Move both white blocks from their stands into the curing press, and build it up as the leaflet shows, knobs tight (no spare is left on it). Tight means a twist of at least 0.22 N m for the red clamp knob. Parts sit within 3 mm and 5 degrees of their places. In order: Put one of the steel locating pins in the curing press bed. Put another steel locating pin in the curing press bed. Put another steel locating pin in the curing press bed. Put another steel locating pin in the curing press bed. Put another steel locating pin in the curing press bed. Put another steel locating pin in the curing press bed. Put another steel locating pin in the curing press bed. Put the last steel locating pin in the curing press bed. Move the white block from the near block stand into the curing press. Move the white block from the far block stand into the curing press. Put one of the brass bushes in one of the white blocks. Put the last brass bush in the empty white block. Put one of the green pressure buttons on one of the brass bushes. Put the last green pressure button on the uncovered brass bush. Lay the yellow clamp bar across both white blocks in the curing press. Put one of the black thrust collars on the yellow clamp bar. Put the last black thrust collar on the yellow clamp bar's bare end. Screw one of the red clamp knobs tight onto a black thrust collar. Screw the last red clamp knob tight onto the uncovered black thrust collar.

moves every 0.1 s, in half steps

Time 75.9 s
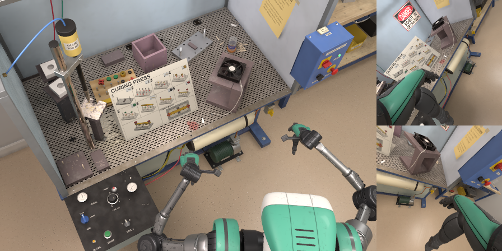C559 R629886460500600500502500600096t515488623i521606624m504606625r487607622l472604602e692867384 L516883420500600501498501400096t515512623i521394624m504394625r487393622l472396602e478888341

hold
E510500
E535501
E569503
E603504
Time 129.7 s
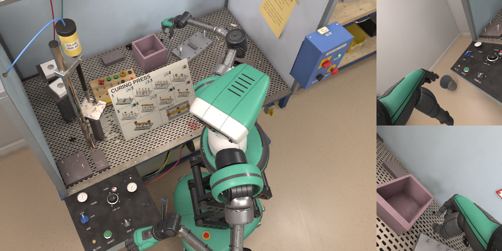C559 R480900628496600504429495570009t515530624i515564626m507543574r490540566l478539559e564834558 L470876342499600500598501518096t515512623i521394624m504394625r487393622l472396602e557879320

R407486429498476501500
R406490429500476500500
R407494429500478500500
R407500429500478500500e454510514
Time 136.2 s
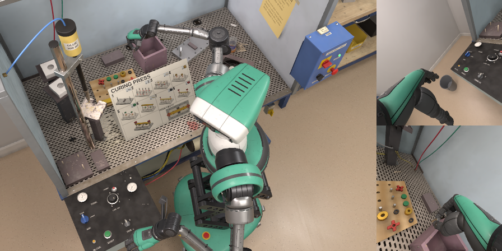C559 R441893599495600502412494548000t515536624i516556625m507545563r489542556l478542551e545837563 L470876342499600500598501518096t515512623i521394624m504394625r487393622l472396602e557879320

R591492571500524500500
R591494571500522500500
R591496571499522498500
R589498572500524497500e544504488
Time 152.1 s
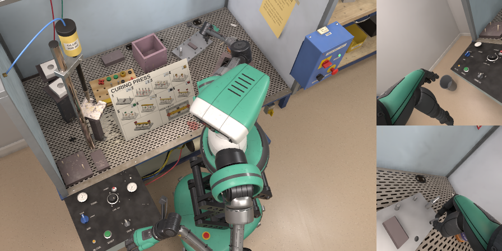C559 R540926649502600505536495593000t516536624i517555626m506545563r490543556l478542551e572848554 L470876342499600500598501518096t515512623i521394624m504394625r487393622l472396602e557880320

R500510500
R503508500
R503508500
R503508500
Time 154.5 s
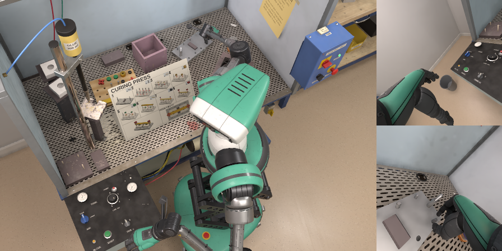C559 R540927649502600505536495593009t515530624i516564625m507543573r490540565l479539559e571850554 L470876342499600500598501518096t515512623i521394624m504394625r487393622l472396602e557880320

R488450492500496500500m500500502l500500501
R468438480500488500500e526474487
R445430464500482500500e527470486
R427434454500476500500e523472487
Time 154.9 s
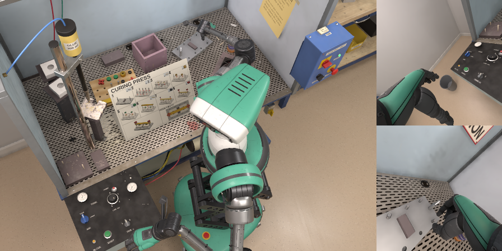C559 R532915644501600506527494596009t515530624i515564625m507543574r490540566l478539559e575844552 L470876342499600500598501518096t515512623i521394624m504394625r487393622l472396602e557879320

R414442448498472501500e515476490
R409452445497468500500
R405458443497466500500
R404466442500468500500
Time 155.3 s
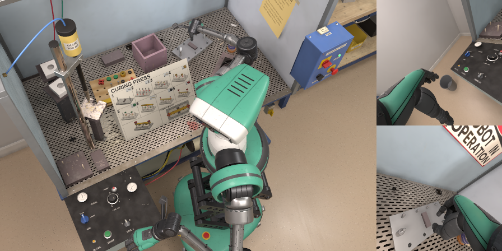C559 R514905632501600505505495600009t515530624i515564625m507543574r490540566l478539559e577840551 L470876342499600500598501518096t515512623i521394624m504394625r487393622l472396602e556880319

R404472442498468501500
R403476440498466501500e485496510
R403478440498466501500e483500511
R401482438500466500500e476502515
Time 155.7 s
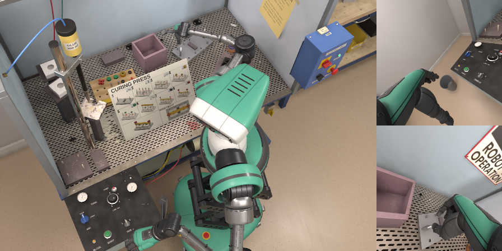C559 R494900620499600505482495598009t515530624i515564625m507543574r490540566l478539559e575838553 L470876342499600500598501518096t515512623i521394624m504394625r487393622l472396602e557880320

R401484438500466500500
R401488438498466501500
R403490440498466501500
R403492440500466500500
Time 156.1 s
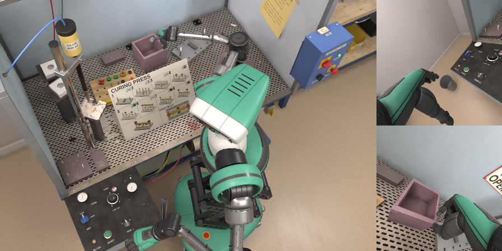C559 R477898609498600505462495592009t515530624i515564625m507543574r490540566l478539559e568838557 L470876342499600500598501518096t515512623i521394624m504394625r487393622l472396602e557880320

R401496438500466500500e448508522
R398500438498466501500e447510520
R400502440498466501500e441510519
R403506440500466500500
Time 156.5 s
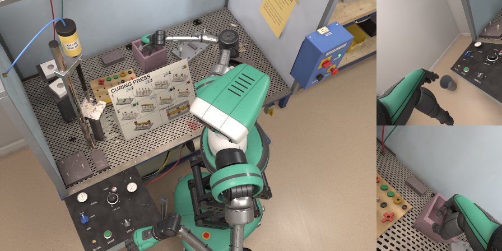C559 R454898595497600504439495579009t515530624i515564625m507543574r490540566l478539559e557839561 L470876342499600500598501518096t515512623i521394624m504394625r487393622l472396602e557880320

R401508438501466502500
R401516438500466500500
R403520440498468501500
R405524440498468501500
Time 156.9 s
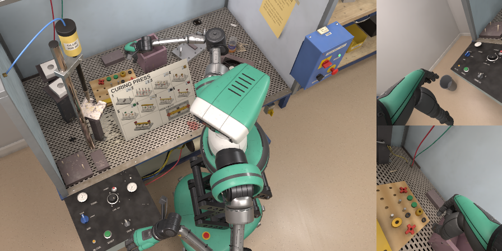C559 R434901583496600503422496563009t515530624i515564625m507543574r490540566l478539559e542839563 L470876342499600500598501518096t515512623i521394624m504394625r487393622l472396602e557879320

R407530442500468503500
R408540443501468502500
R413552447501470502500
R427564454500474500500
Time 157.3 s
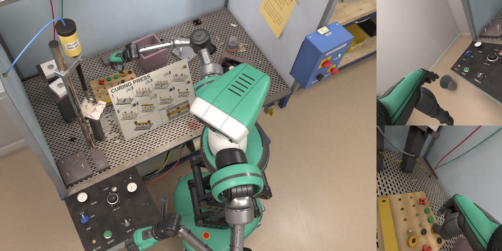C559 R416910571496600502410495544009t515530624i515564625m507543574r490540566l478539559e525840562 L470876342499600500598501518096t515512623i521394624m504394625r487393622l472396602e557879320

R440568464500480500500
R461564477500486503500
R479554486500492503500
R493542495
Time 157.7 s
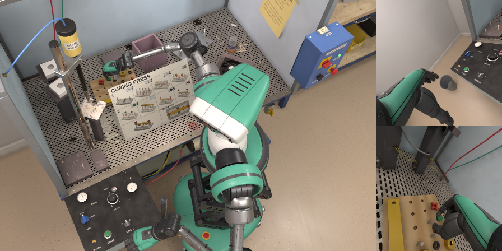C559 R408923566495600501407495536009t515530624i515564625m507543574r490540566l478539559e513843559 L470876342499600500598501518096t515512623i521394624m504394625r487393622l472396602e557879320

R497530500
R500518503
R498506501
R500502500
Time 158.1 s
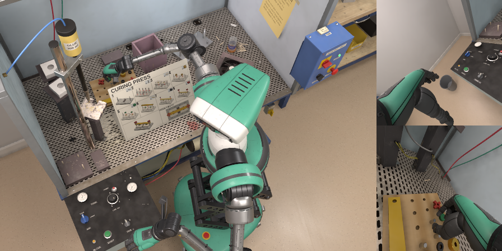C559 R408926566495600501407495536009t515530624i515564625m507543574r490540566l478539559e511844559 L470876342499600500598501518096t515512623i521394624m504394625r487393622l472396602e557879320

hold
hold
hold
R499506498
R497516500
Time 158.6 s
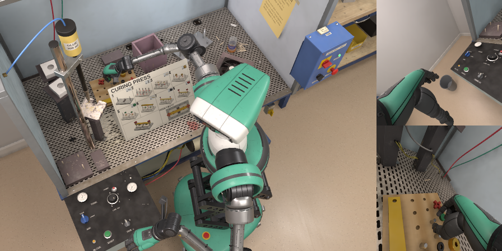C559 R408926566495600501407495536009t515530624i515564625m507543574r490540566l478539559e511844559 L470876342499600500598501518096t515512623i521394624m504394625r487393622l472396602e557879320

R497520500
R500518503
R500514500
R500510500
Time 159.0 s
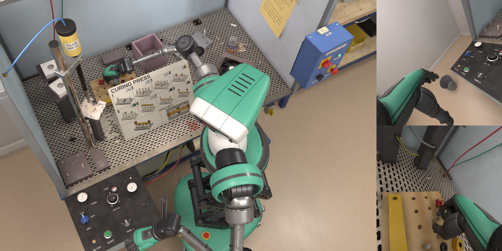C559 R407931566495600501407495536009t515530624i515564625m507543574r490540566l478539559e509845558 L470876342499600500598501518096t515512623i521394624m504394625r487393622l472396602e557879320

hold
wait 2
Rt500504500i500495500
hold
Ri501494500
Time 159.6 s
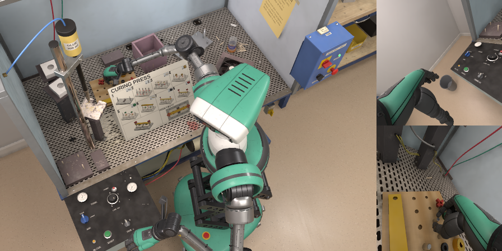C559 R407931566495600501407495536005t515532624i515561626m507543574r490540566l478539559e509846558 L470876342499600500598501518096t515512623i521394624m504394625r487393622l472396602e557879320

Rt500503500i501494500
Rt500503500i501495500
Ri501494500
Ri500496498
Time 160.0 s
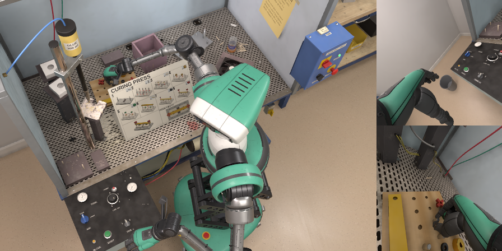C559 R407931566495600501407495536001t515534624i516557626m507543574r490540566l478539559e509846558 L470876342499600500598501518096t515512623i521394624m504394625r487393622l472396602e557879320

Rt500506498i501491496m500500498r500500498l500500499
Rt501512496i502488494m500500497r500500497l501500497
Rm500500497
R502498499t502513496i502489496m500500497r500500497l501501497
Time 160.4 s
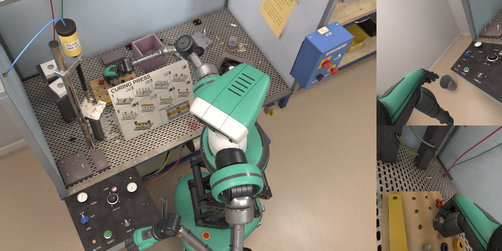C559 R407931566495600501407495536000t515535624i517554625m507543572r490540564l479539557e509846558 L470876342499600500598501518096t515512623i521394624m504394625r487393622l472396602e557879320

R502494499m500500497r500500497
R500486500m500500497r500500497l500500498
R500478500t502511496i502487495m500500497r500500497l500500498
R503466497
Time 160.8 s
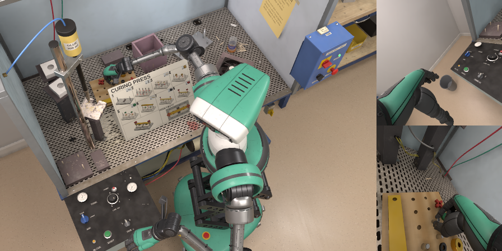C559 R408929567495600501407495536000t515535624i517555625m507544568r490540561l479540555e510845558 L470876342499600500598501518096t515512623i521394624m504394625r487393622l472396602e557879320

R506452495m500500497r500501497l500501498
R516432495500504500500
R530414496500508500500i502488496m500500497l500501498
R549406504500514500500m500501498r499501498
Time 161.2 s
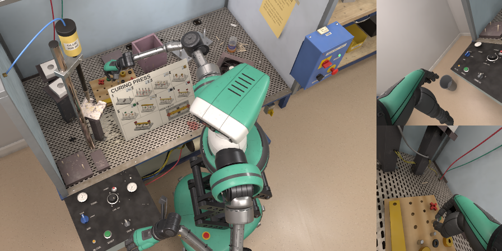C559 R411916566495600502408494539000t515535624i517554625m507544565r490541557l479541552e517842561 L470876342499600500598501518096t515512623i521394624m504394625r487393622l472396602e557879320

R568410514500520500500e580488520
R584424525499526498500e587494515
R595440534499530498500e592500508
R600452540499534498500e589498502
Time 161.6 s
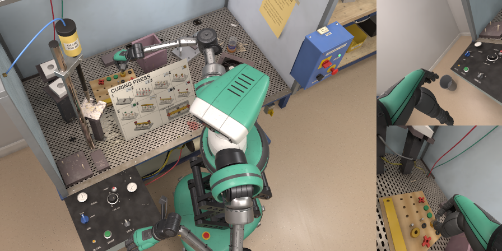C559 R426900570495600502416494554000t515535624i517554626m507545563r490542556l478541551e534840563 L470876342499600500598501518096t515512623i521394624m504394625r487393622l472396602e557879320

R605468547499536498500e587500496
R607480550499538498500e588498491
R608488554500538497500e584498486
R607494555500538497500e576498482
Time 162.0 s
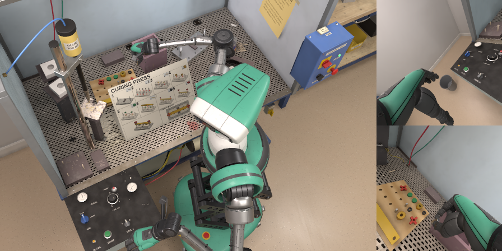C559 R448895580496600503432495573000t515535624i517554626m507545563r490542556l478541551e552840562 L470876342499600500598501518096t515512623i521394624m504394625r487393622l472396602e557880320

R605500557499538498500e573496479
R606508558500538500500e568496476
R606510558500538500500e564498474
R603514558500538497500t503512496m500501499r500501500l500501500e558498473
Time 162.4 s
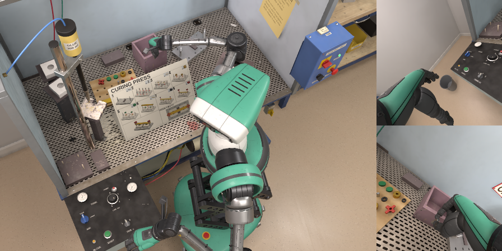C559 R469896592497600504454495588000t515535624i517554626m507545563r490542556l478541551e567839557 L470876342499600500598501518096t515512623i521394624m504394625r487393622l472396602e557879320

R602518559499538498500e551498474
R600524560499538498500e544500475
R599524562500536500500e540502476
R599528562502536499500e532502479
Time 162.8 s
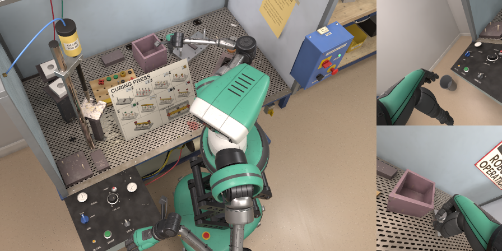C559 R487900602498600504475496597000t516535624i517554626m507546563r490543556l478542551e577840552 L470876342499600500598501518096t515512623i521394624m504394625r487393622l472396602e557880320

R596528561502536499500e525504483
R594532563502536499500e521506485
R593536564500536500500e514510489
R590538566500536500500e506506495
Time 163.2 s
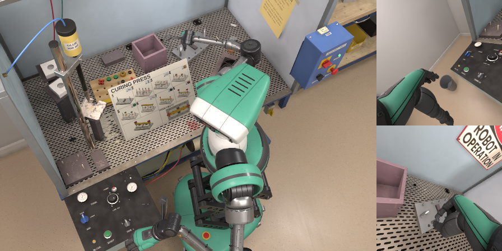C559 R508907617499600505503495600000t516535624i517554626m507546563r490543556l478542551e582841548 L470876342499600500598501518096t515512623i521394624m504394625r487393622l472396602e557879320

R588544565499536498500e494492505
R581544565502532499500e486492511
R573546565502530499500
R557546557502524499500
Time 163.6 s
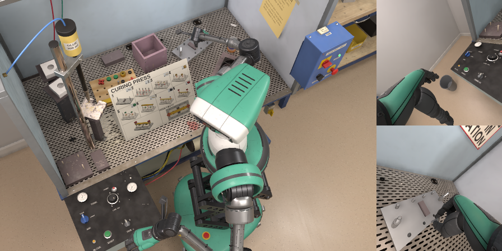C559 R523915628501600504524496597000t516535624i517554626m507546563r490543556l478542551e579841550 L470876342499600500598501518096t515512623i521394624m504394625r487393622l472396602e557879320

R536540545502518499500
R521532532502512499500
R508524522
R501516514500504500500
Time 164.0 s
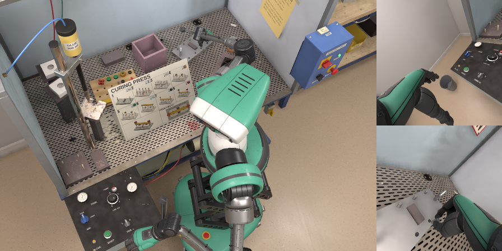C559 R531924638502600504535495593000t516535624i517554626m507546563r490543556l478542551e575844553 L470876342499600500598501518096t515512623i521394624m504394625r487393622l472396602e557879320

R499508508
hold
R500500500t504512496i501488495
hold
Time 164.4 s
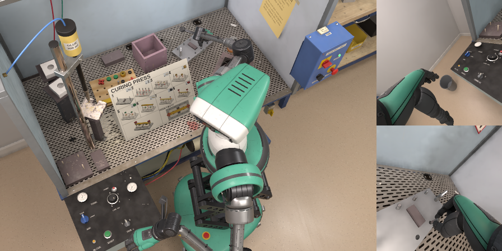C559 R531925639502600504536495593000t516535624i517554626m507546563r490543556l478542551e574845553 L470876342499600500598501518096t515512623i521394624m504394625r487393622l472396602e557879320

hold
R498506501
R497510503
R500510503t500512496i502489496
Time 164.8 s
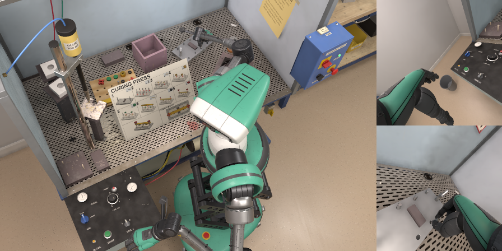C559 R530926639502600504536495593000t518535624i516554625m507546563r490543556l478542551e573846554 L470876342499600500598501518096t515512623i521394624m504394625r487393622l472396602e557879320

R501508502
R503506500
R500506500
R500504500
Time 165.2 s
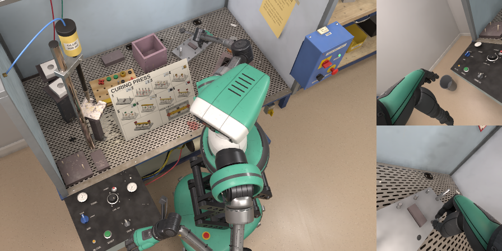C559 R531928639502600504536495593000t517535624i517554625m507546563r490543556l478542551e573846554 L470876342499600500598501518096t515512623i521394624m504394625r487393622l472396602e557879320

hold
hold
hold
R500504500
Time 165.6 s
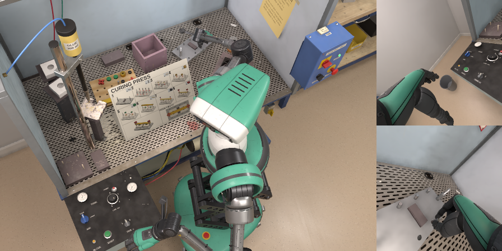C559 R531928639502600504536495593000t517535624i517554625m507546563r490543556l478542551e573846554 L470876342499600500598501518096t515512623i521394624m504394625r487393622l472396602e557879320

R500510500
R500514500
R500512500t500509498i501491497
Rt500503499i500497499
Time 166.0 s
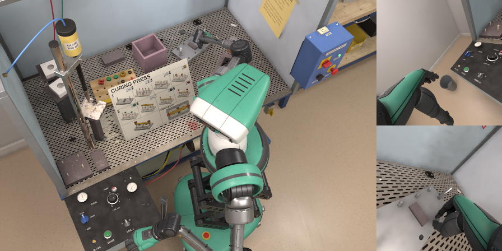C559 R530930639502600504536495593000t517535624i516555626m507546563r490543556l478542551e572847554 L470876342499600500598501518096t515512623i521394624m504394625r487393622l472396602e557879320

R500502500t500499500i500501500
Rt500499500i500501500
Rt500498500i500502500
Rt500498500i500502500
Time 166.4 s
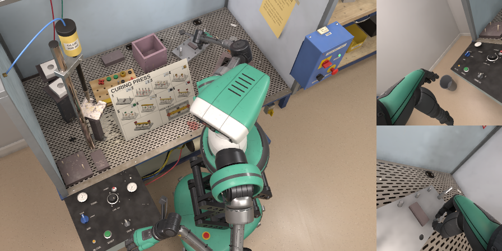C559 R530931639502600504536495593003t517533624i516557626m507546563r490543556l478542551e572847554 L470876342499600500598501518096t515512623i521394624m504394625r487393622l472396602e557879320

Rt500495500i500506500m500500502r500499501l500499501
Rt499495500i499507500m500498506r500499504l500500503
Rt499498500m500499504l500499504
Rt498501501m500499506r500499507l501497504
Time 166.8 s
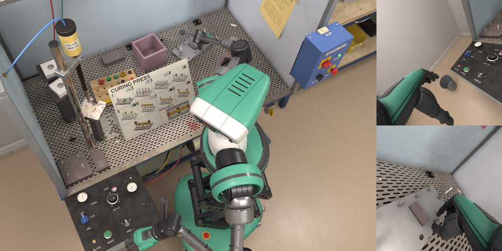C559 R531931639502600504536495593010t516529624i515564626m507544567r490541560l478541554e572847554 L470876342499600500598501518096t515512623i521394624m504394625r487393622l472396602e557879320

R500498500m499501504l501498504
R502488499t499501500r500499504l501499504
R502476499t500500499m500500502r500500502l501500502
R497462497500498500500t500499500m500500502l500500502
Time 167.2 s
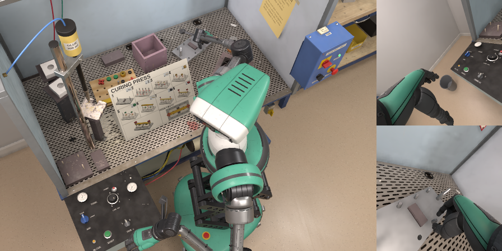C559 R531928639502600504536495593009t515530624i515564626m506544572r490540565l479539559e573846554 L470876342499600500598501518096t515512623i521394624m504394625r487393622l472396602e557879320

R488448492500494500500t500499500r500500501l500500501
R470436478500484500500m500500502
R451428465500474500500
R438432455500466500500m500499501e526474484
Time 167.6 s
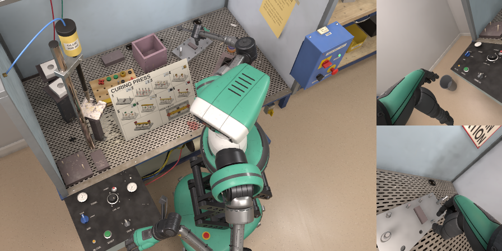C559 R524914634501600505524495597010t515529624i515564626m506544574r490540566l478539559e576841552 L470876342499600500598501518096t515512623i521394624m504394625r487393622l472396602e557879320

R431442450498462501500e520480486
R427454448498460501500e514484489
R428462450500458500500e508486494
R427468451500458500500
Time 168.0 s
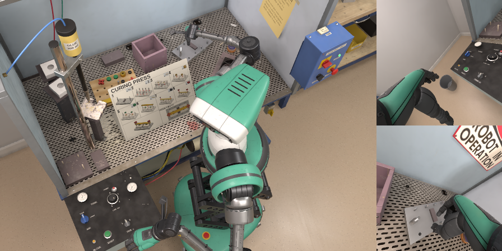C559 R509905623500600505495495600010t515529624i515564626m506544574r490540566l478539559e580837550 L470876342499600500598501518096t515512623i521394624m504394625r487393622l472396602e557880320

R428472450498460501500
R427478448498460501500
R427478451498460501500
R427482451498460501500
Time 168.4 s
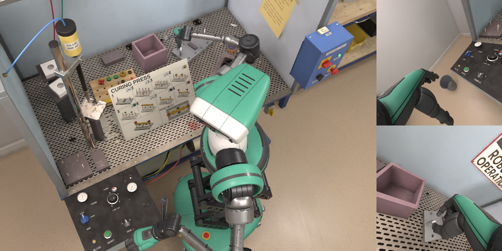C559 R495901613498600505468495595010t515529624i515564626m506544574r490540566l478539559e579834550 L470876342499600500598501518096t515512623i521394624m504394625r487393622l472396602e557879320

R427486451500460500500e486502509
R427488448500460500500
R427490451498460501500
R428490453498460501500
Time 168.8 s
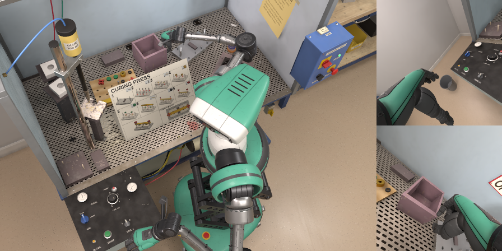C559 R480898603497600504443495582010t515529624i515564626m506544574r490540566l478539559e575834552 L470876342499600500598501518096t515512623i521394624m504394625r487393622l472396602e557880320

R428494453500460500500
R427496451500460500500e468506518
R425500452498460501500
R425502452498460501500
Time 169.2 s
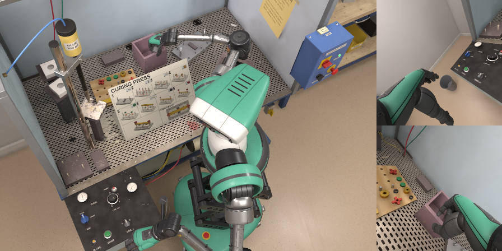C559 R465898593496600503422495563010t515529624i515564626m506544574r490540566l478539559e569835556 L470876342499600500598501518096t515512623i521394624m504394625r487393622l472396602e557880320

R427504454501460502500
R427506454501460502500
R425510455498460501500
R425514455498460501500e443516518
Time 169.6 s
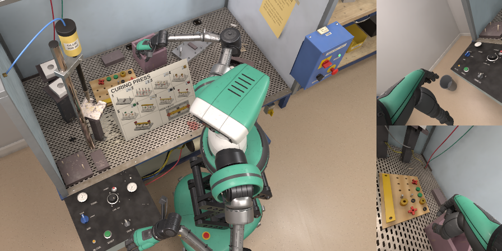C559 R452899585495600502409495542010t515529624i515564626m506544574r490540566l478539559e558835560 L470876342499600500598501518096t515512623i521394624m504394625r487393622l472396602e557880320

R424518456500460500500e439518516
R425524458500460500500
R423530459500460500500
R422540460500460503500
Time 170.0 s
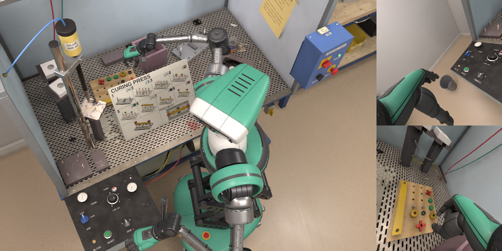C559 R434905575495600500401495511010t515529624i515564626m506544574r490540566l478539559e544838563 L470876342499600500598501518096t515512623i521394624m504394625r487393622l472396602e557880320

R421548463500460503500
R429562473501466502500
R438570483501472502500
R457568494501480502500
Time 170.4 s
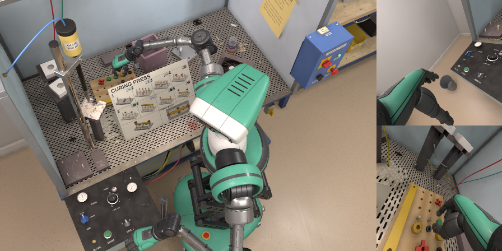C559 R421916570495600499401495490010t515529624i515564626m506544574r490540566l478539559e526841563 L470876342499600500598501518096t515512623i521394624m504394625r487393622l472396602e557880320

R473556501
R488540504500496500500
R495530507
R498518504
